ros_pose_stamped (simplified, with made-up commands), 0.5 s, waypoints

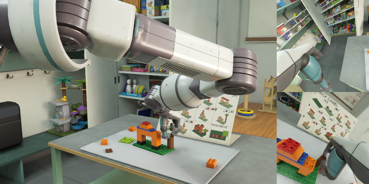R 723 -354 65, 5 -2 -100, 85 -53 5, 8, tips 24 38 131, 27 77 134, 9 56 78. L 684 236 463, 0 0 -100, -93 -37 0, 119, tips 22 14 152, 30 -130 154, 6 -130 154. Camera -559 -514 522, 96 23 -18, 24 -97 -1
right_pose: {position: {x: 0.7233, y: -0.3540, z: 0.0651}, orientation: {x: 0.874, y: 0.486, z: 0.016, w: 0.023}}
right_gripper: {position: 0.0077}
right_thumb: {thumb_x: 0.0237, thumb_y: 0.0382, thumb_z: 0.1315}
right_index: {index_x: 0.0266, index_y: 0.0766, index_z: 0.1338}
right_middle: {middle_x: 0.0089, middle_y: 0.0560, middle_z: 0.0785}
left_pose: {position: {x: 0.6838, y: 0.2363, z: 0.4635}, orientation: {x: -0.828, y: 0.560, z: 0.001, w: 0.001}}
left_gripper: {position: 0.1190}
left_thumb: {thumb_x: 0.0216, thumb_y: 0.0135, thumb_z: 0.1519}
left_index: {index_x: 0.0299, index_y: -0.1296, index_z: 0.1536}
left_middle: {middle_x: 0.0058, middle_y: -0.1302, middle_z: 0.1545}

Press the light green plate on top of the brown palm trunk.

right_pose: {position: {x: 0.7314, y: -0.3300, z: 0.1058}, orientation: {x: 0.867, y: 0.497, z: 0.021, w: 0.023}}
right_gripper: {position: 0.0181}
right_thumb: {thumb_x: 0.0237, thumb_y: 0.0288, thumb_z: 0.1333}
right_index: {index_x: 0.0246, index_y: 0.0867, index_z: 0.1347}
right_middle: {middle_x: 0.0089, middle_y: 0.0540, middle_z: 0.0865}
left_pose: {position: {x: 0.6828, y: 0.2364, z: 0.4652}, orientation: {x: -0.828, y: 0.561, z: 0.000, w: 0.002}}
